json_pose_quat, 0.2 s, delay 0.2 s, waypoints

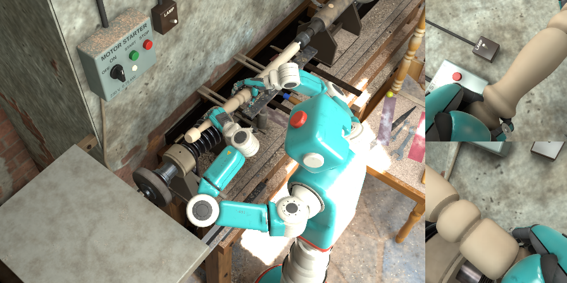R 380 -92 266, 16 57 -81, 98 2 21, 50, tips 10 1 82, 14 60 83, 3 61 83, -8 61 81, -18 62 71. L 378 47 314, 66 -7 -75, -70 31 -64, 0, tips 11 -26 79, 14 -33 81, 3 -28 78, -7 -27 78, -18 -30 71. Camera -184 698 1409, 38 -44 -81, -77 -63 -2
{"right": {"position": [0.380, -0.092, 0.266], "rotation": [0.139, -0.644, -0.699, -0.276], "gripper": 0.050, "thumb": [0.010, 0.001, 0.082], "index": [0.014, 0.060, 0.083], "middle": [0.003, 0.061, 0.083], "ring": [-0.008, 0.061, 0.081], "little": [-0.018, 0.062, 0.071]}, "left": {"position": [0.378, 0.047, 0.314], "rotation": [0.265, -0.538, 0.765, -0.233], "gripper": 0.000, "thumb": [0.011, -0.026, 0.079], "index": [0.014, -0.033, 0.081], "middle": [0.003, -0.028, 0.078], "ring": [-0.007, -0.027, 0.078], "little": [-0.018, -0.030, 0.071]}}

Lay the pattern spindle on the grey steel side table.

{"right": {"position": [0.379, -0.109, 0.273], "ring": [-0.009, 0.061, 0.080], "little": [-0.018, 0.063, 0.071]}, "left": {"position": [0.378, 0.069, 0.320], "rotation": [0.264, -0.539, 0.765, -0.234], "thumb": [0.015, -0.056, 0.058], "index": [0.012, -0.014, 0.070], "middle": [0.003, -0.025, 0.076], "ring": [-0.007, -0.026, 0.078], "little": [-0.016, -0.029, 0.071]}}
